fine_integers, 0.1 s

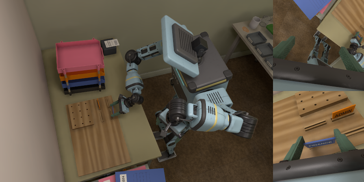R 515 -64 72, 79 -11 -60, -13 -99 0, 73. L 357 371 569, 1 -1 -100, 45 -89 1, 110. Base. Camera 712 762 1611, -22 -51 -83, -96 28 8
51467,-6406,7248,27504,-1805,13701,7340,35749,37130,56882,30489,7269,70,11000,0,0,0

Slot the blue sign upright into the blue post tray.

48701,-9942,8110,27532,-1685,13732,6340,35785,37116,56869,30495,7271,66,11000,1,0,-1
